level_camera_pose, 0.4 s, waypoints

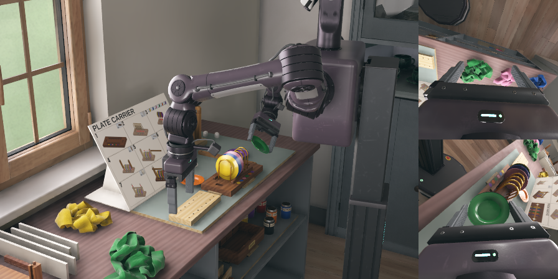R 206 870 2188, -29 61 -74, -80 -57 -16, 93. L -68 687 1350, 0 100 0, -31 0 -95, 110. Base. Camera 973, 0 36 93, 100 0 0
R552718797471561426420443484093 L483672587500600500469500405110 B500500500

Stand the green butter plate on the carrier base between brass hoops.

R545707789471567432460426446087
